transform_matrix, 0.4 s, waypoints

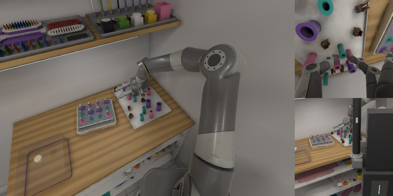R 659 264 88, 18 29 -94, -31 93 22, 35, tips 0 -30 176, 30 124 157, 0 28 178, -30 124 157. Base. Camera 19 159 778, 66 2 -75, 3 -100 0
matrix: -0.935 -0.306 0.180 0.659 -0.248 0.925 0.287 0.264 -0.254 0.224 -0.941 0.088; gripper: 0.035; thumb: 0.000 -0.030 0.176; index: 0.030 0.124 0.157; middle: 0.000 0.028 0.178; ring: -0.030 0.124 0.157
base: 0.000 0.000 0.000

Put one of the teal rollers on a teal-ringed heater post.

matrix: -0.935 -0.307 0.181 0.658 -0.248 0.925 0.287 0.264 -0.255 0.224 -0.941 0.066; gripper: 0.023; thumb: 0.000 -0.024 0.176; index: 0.030 0.125 0.157; middle: 0.000 0.021 0.178; ring: -0.030 0.125 0.157
